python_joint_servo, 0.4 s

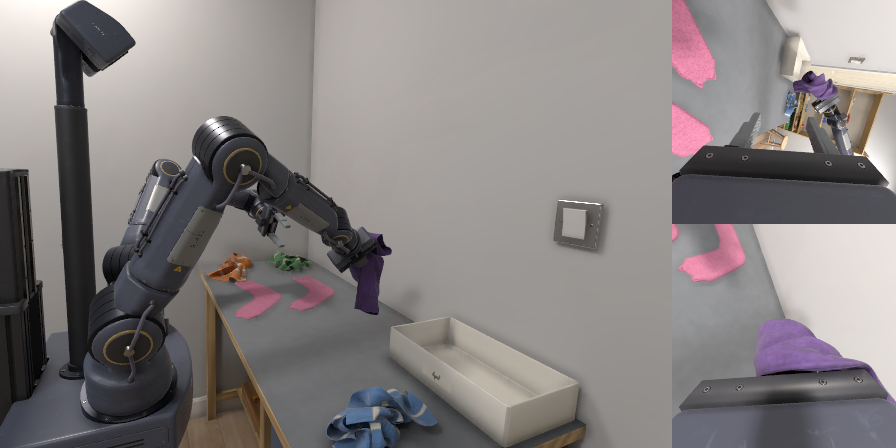R joints -3 27 11 98 26 12 -109, 604 -50 983, 65 53 -55, 74 -25 63, 4. L joints 58 31 44 78 26 80 -12, 502 300 1005, 24 -88 -42, 11 -40 91, 66. Torso joints 409. Base. Camera 94 -906 1231, 44 89 -14, 90 -44 4
right.servo_j([-0.052, 0.464, 0.198, 1.716, 0.457, 0.208, -1.896])
right.gripper.move(0.004)
left.servo_j([1.019, 0.539, 0.761, 1.361, 0.451, 1.388, -0.207])
left.gripper.move(0.066)
torso.move(0.409)
base.move(0.000, 0.000, 0.000)

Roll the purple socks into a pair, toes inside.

right.servo_j([-0.051, 0.463, 0.199, 1.717, 0.456, 0.207, -1.898])
right.gripper.move(0.000)
